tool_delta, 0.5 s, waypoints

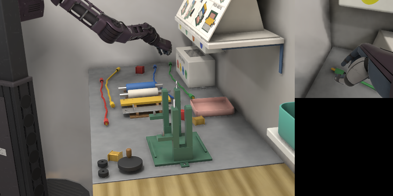R 60 556 2212, 0 83 56, 100 0 0, 13, tips 13 21 104, 13 57 105, 5 37 62, -8 34 56, -18 33 50. Base. Camera 1447, -2 34 94, 100 5 0

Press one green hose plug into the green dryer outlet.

R500504507499496503501t500500500i500500500m500500500r500500499l500500500 B500500500
